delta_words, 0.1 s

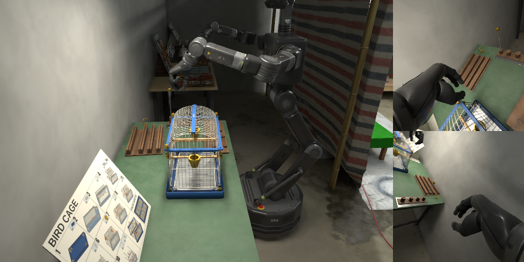R -13 377 1972, -26 94 -23, -71 -35 -61, 17, tips 15 31 124, 24 63 125, 7 63 125, -10 41 65, -21 39 60. L -86 409 1295, 0 100 0, 91 0 -42, 17, tips 15 -31 125, 24 -63 125, 6 -63 125, -10 -41 66, -21 -39 60. Base. Camera 752, -1 44 90, 100 2 0

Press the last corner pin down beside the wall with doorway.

R right 0 open 1t500500500r500500500l500500500 L right 0 tipaway 0t500501500i500500500m500501500r500500499l500500500 B496454501
